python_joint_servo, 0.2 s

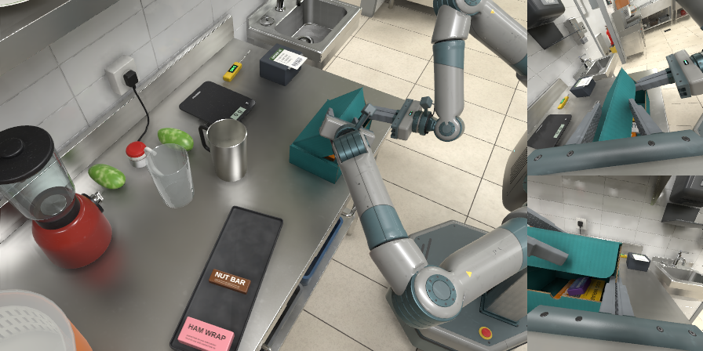R joints 125 -5 -120 129 -132 105 143, 592 25 100, 97 -12 -21, -12 -99 2, 2. L joints 103 59 -88 110 -54 43 -46, 620 141 158, 29 -83 -47, -95 -18 -27, 64. Torso joints 546. Base. Camera 459 981 968, 27 -55 -79, -91 -42 -1
right.servo_j([2.176, -0.087, -2.091, 2.253, -2.307, 1.835, 2.492])
right.gripper.move(0.002)
left.servo_j([1.797, 1.035, -1.532, 1.916, -0.949, 0.745, -0.806])
left.gripper.move(0.064)
torso.move(0.546)
base.move(0.000, 0.000, 0.000)

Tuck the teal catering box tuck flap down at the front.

right.servo_j([2.175, -0.087, -2.094, 2.258, -2.316, 1.837, 2.497])
right.gripper.move(0.003)
left.servo_j([1.819, 1.022, -1.536, 1.892, -0.916, 0.801, -0.768])
left.gripper.move(0.068)
